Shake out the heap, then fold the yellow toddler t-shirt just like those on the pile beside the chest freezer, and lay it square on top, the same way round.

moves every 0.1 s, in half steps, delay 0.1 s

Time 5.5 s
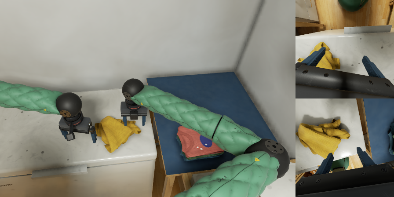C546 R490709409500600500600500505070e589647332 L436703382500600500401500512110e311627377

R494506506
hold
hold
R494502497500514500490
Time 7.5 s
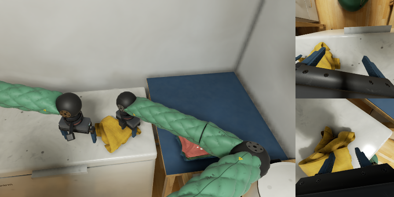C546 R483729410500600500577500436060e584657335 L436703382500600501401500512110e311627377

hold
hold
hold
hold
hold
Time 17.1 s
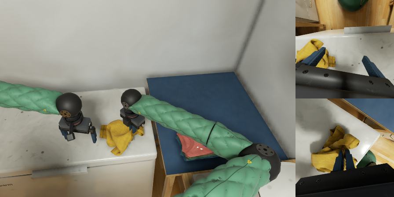C546 R490718406500600500576500436007e590650330 L436703382500600501401500512110e311627376

R523450486e512480489
R519456488
R510468490
R504482493
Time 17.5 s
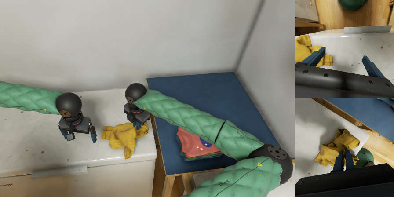C546 R494709404500600500577500436007e593646326 L436703382500600501401500512110e311627376

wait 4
R499496499
hold
hold
hold
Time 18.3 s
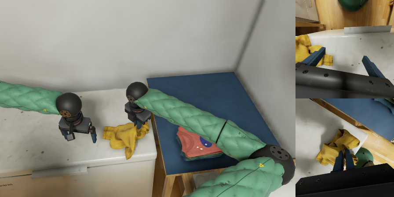C546 R495708404500600500577500436007e593646326 L436703382500600501401500512110e311627376

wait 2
R500498511 L509498495
R499500528 L521500493
R501504547 L536502491
R500506558 L544502488
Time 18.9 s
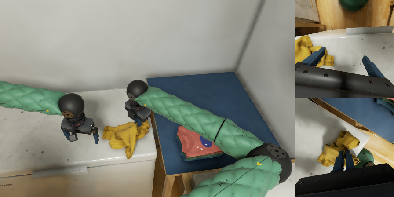C546 R495709409500600500576500436007e592646327 L439703382500600501401500512110e314628377

R502504562500500500500 L548500487
R502504562 L547500485
R500504564 L547500485500500500500
R500502561 L547500485
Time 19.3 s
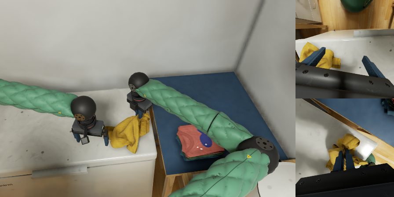C546 R496711425500600499577500436007e585649336 L451704379500600500401500512110e327629381

R500502550 L548500487
R499500534 L547502488
R500498517 L547502485
L547500485
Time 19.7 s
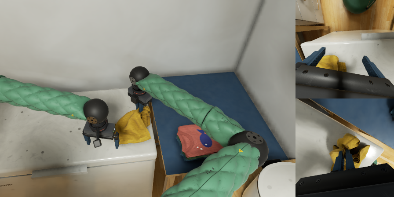C546 R496712433500600500577500436007e582650340 L462705377500600500401500512110e338631383

L546500487e555506505
L546500487499500499500
L537500489
L526500492
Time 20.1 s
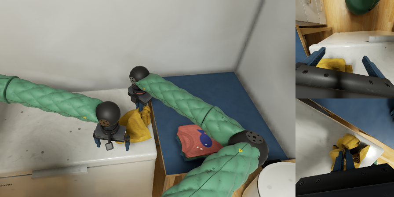C546 R496712433500600500577500436007e582649341 L472706375500600499401500512110e348631384

L513498496
hold
hold
hold
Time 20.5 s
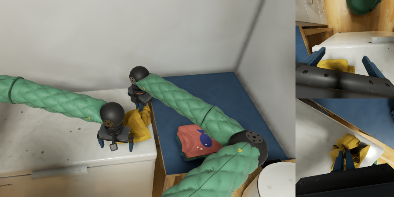C546 R496712433500600500577500436007e582649341 L474706374500600500401500512110e350631384

hold
R496480499 L491490503506504497500
R493458498 L484480510513510493500
R487436501 L476468518519516490500
R484420501 L468462522524522488500
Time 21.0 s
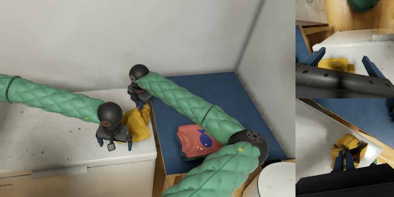C546 R495707433500600500577500436007e581647342 L472704376504600506402503517110e344628384

R484412501 L466460525526522486500
R484414501e485470525 L468458525526522486500
R486414503 L470458526526522486500
R487412501 L468458525526522486500
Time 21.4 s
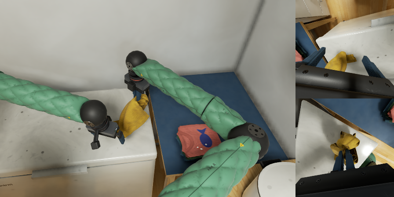C546 R492691434500600500577500436007e581642344 L466696381514597521406507532110e335623383

R487414501 L470458523526522486500
R486414503 L468456525527522485500
R484414501 L467456523527522485500
R483414500 L468456522526524486500
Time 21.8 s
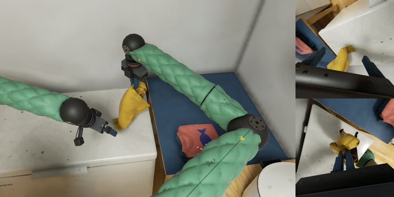C546 R490671435500600500577500436007e578634348 L459686388530587538414508551110e316618378

R484412501 L468456522526524486500
R486414503e477466525 L468456522526522484500
R484414501e481446524 L470456521524522485500
R486416500e483438519 L471458519526522486500
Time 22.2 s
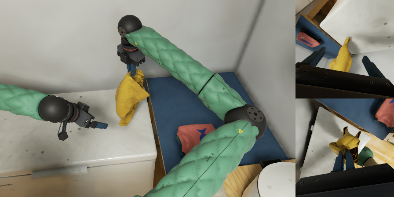C546 R486652436500600500577500436007e575624351 L452677393547575547426505567110e300617372

R490434498e481452518 L474468514520518489500
R492446500e486450511 L483468511514512492500
R496474499e489472508 L491486503507506496500
L497494500503502497500
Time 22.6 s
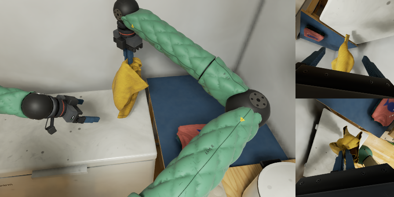C546 R484640436500600500577500436007e574614352 L447671396557565550434500575110e291618367

hold
hold
hold
hold
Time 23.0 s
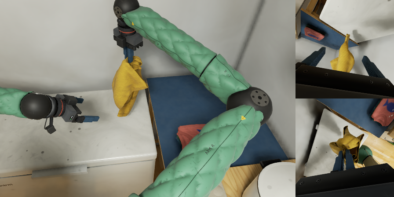C546 R485640436500600500577500436007e574614352 L447671397558564550435500576110e291618367

L496496496
R496496496
R496496496
hold
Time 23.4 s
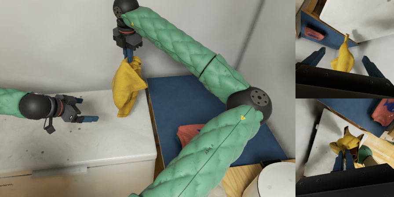C546 R484640436500600500577500436007e574614352 L447671396558564550434500576110e291618367

hold
hold
hold
hold
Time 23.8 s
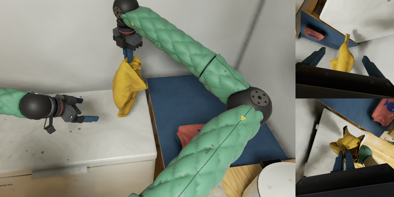C546 R484640436500600500577500436007e574614352 L447671396558564550434500576110e291618367

hold
hold
hold
hold
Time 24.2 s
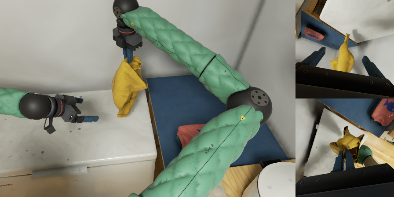C546 R484640436500600500577500436007e574614352 L447671396558564550434500576110e291618367

hold
hold
R497498497500508500500
R497500497500516500500
